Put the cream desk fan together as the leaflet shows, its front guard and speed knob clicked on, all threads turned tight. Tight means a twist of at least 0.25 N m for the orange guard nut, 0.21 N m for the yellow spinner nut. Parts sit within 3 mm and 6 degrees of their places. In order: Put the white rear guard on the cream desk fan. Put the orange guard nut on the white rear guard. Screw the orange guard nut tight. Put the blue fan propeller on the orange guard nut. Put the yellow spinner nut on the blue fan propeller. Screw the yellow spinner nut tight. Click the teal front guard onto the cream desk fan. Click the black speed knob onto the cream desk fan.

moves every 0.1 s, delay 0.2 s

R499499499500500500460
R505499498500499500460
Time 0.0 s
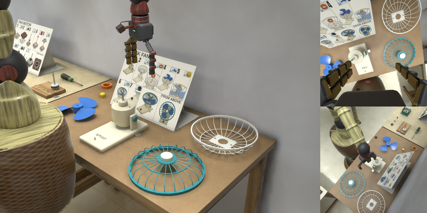C527 R484617554500600500557500418132e405492515

R515501496500496500460
R529503494500492500500
R541506493500488500500
R549507492500485499460
R551507491500483499460
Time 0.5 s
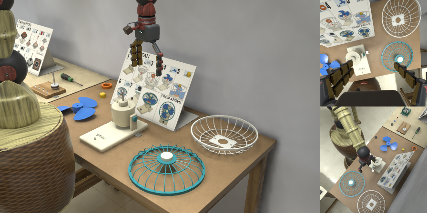C527 R495619552499600500565500424118e413494517

R549509490500482499460
R545513491500481499460
R540520493500481498460
R535527494500481498460
R529534495500481498460
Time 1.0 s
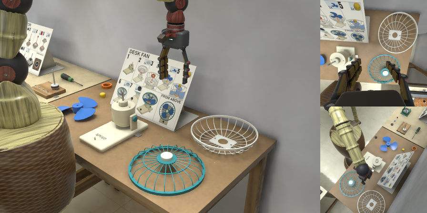C527 R520626548499600500586501449072e433504520

R523538496501481499466
R517542497501481499500
R513546498500480499500
R509549499500481498500
R507549499500483498500
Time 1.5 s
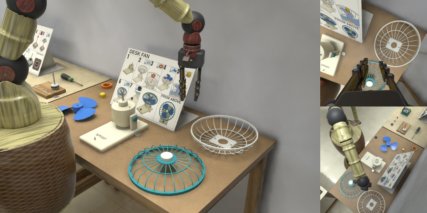C527 R532647546499600500598501480029e449516522

R503544499500486499500
R501537500500489499500
R499525500500492499500
R498516500500495499500
R498507500
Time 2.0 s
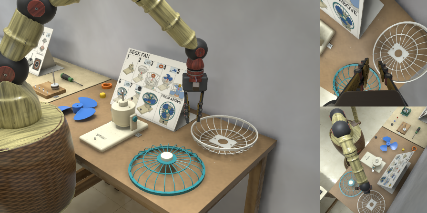C527 R534668546499600500600501504029e459528525

hold
hold
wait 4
R498497500
hold
hold
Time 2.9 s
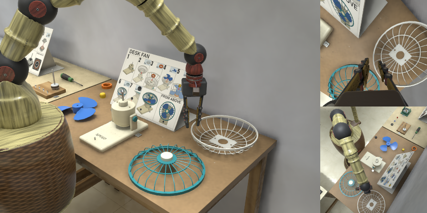C527 R534670546500600500600500505029e459528525

hold
R498507501
R498517502500499500500
R498526502
R500525502500500499470
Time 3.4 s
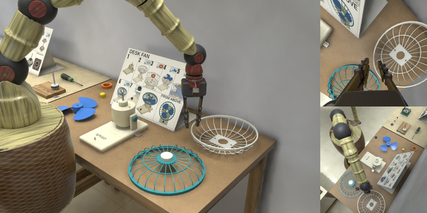C527 R533674546499600500600501506029e461530526

R499520501
R498512500
R498505500
hold
hold
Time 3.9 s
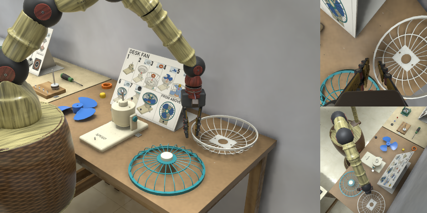C527 R533683547500600500600500506021e464536527

hold
hold
R499487500
R498475500
R495459500
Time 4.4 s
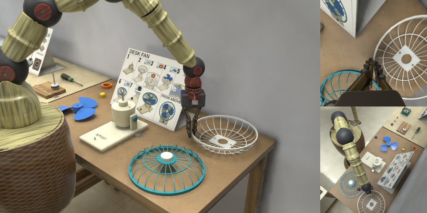C527 R533682547500600500600500506003e464535527

R489450499
R482445498
R473448497
R463453497
R457459497
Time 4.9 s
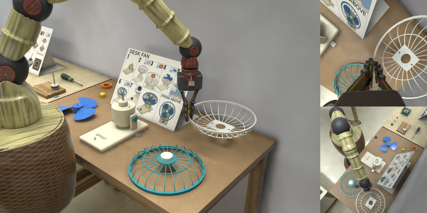C527 R527659546501600500600499506003e451519523

R452465496
R448471495500500501500
R446475496
R445478497
R444478500
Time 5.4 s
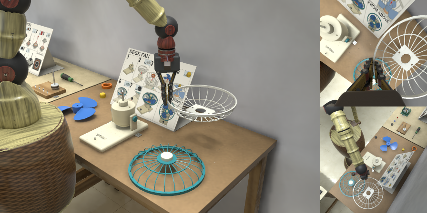C527 R503643544501600500600499506003e428503519

R444478503
R445478508
R446478512
R447478516
R448478519
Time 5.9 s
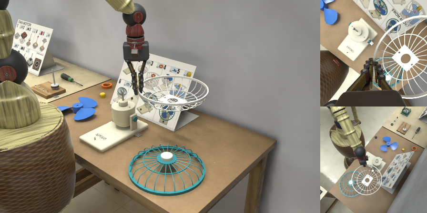C527 R476632547501600500600499506003e403493514

R450478522
R451478525501500501500
R453479528
R453482530
R454487532
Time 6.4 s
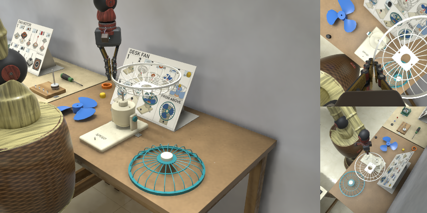C527 R451622559502600500600499506003e384489507

R454495531
R460509526
R469523520
R482536512
R493541505
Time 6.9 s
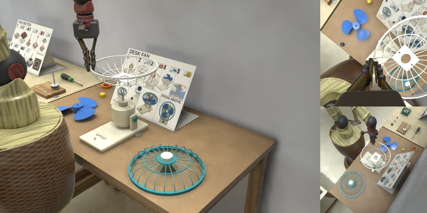C527 R430623573501600499600499506003e382489506

R498538500
R499529499
R499519498
R499512498
R500508498
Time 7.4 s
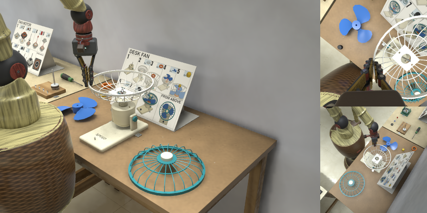C527 R428640575500600500600500506003e389493517

R500505499
hold
hold
hold
hold
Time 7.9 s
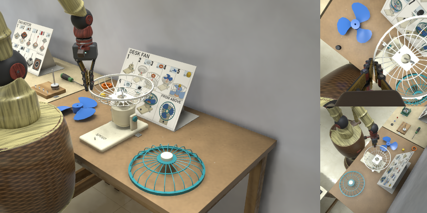C527 R428643575500600500600500506003e390493519

hold
R501499498
R501499497
hold
hold
hold
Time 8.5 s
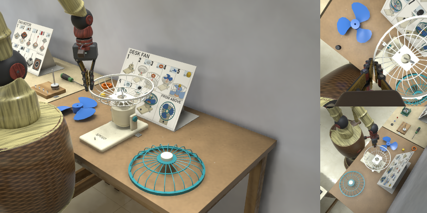C527 R428643575500600500600500506003e390493519

R499502498500500498500
R499505497500500497500
R499506497
R500504498
R500503498
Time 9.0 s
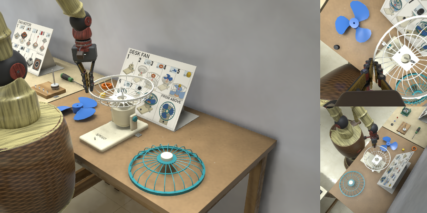C527 R428645574502600500600498506003e390494520

R500503498501501499500
R500504498
R500505499
R501505499
R502506499
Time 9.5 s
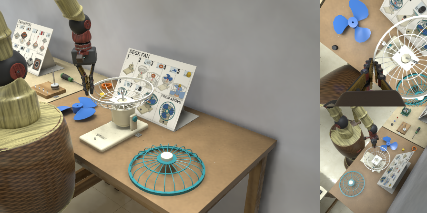C527 R428648574503600501600497505003e392495521

R502507498
R502507498
R501506499
R500505499
hold
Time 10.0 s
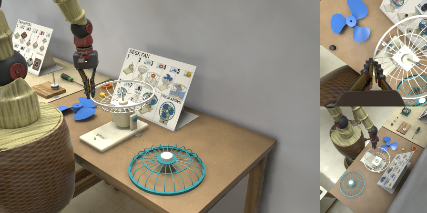C527 R429653574503600501600497505003e394496525

hold
hold
R500499498500500500510
hold
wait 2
R500499499
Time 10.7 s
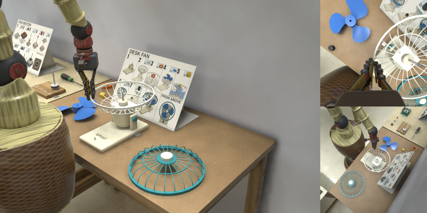C527 R429653574503600501600497505003e395497525

R500499499
hold
hold
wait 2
R500488499
R499477499500500500540
